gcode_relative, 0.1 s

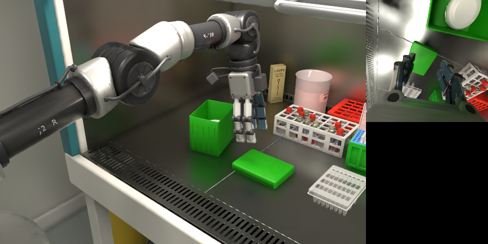R 562 434 98, 15 -11 -98, 53 85 -1, 68. Camera 374 -407 562, 1 89 -46, 100 -3 -3

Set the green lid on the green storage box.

G91 G1 X3.0 Y-6.6 Z-11.2 A1.3 B1.5 C-1.4 S108.1
